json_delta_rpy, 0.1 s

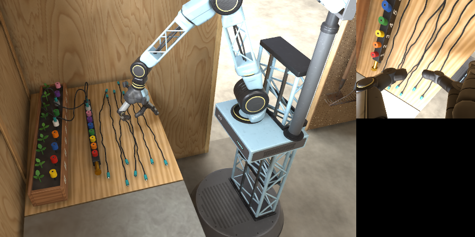R 586 -177 1025, 23 1 -97, -92 -34 -22, 33, tips 0 -31 156, 30 125 157, 0 25 160, -30 125 157. Base. Camera 822 1015 2073, -28 -70 -66, -93 36 2

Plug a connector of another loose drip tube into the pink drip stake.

{"arm": {"position": {"x": -10.3, "y": 22.0, "z": -3.6}, "rotation": {"roll": 1.4, "pitch": 1.4, "yaw": -1.9}, "grip": 0.16, "thumb": {"thumb_x": 0.0, "thumb_y": 2.6, "thumb_z": 0.4}, "middle": {"middle_x": 0.0, "middle_y": -1.3, "middle_z": -0.2}}}
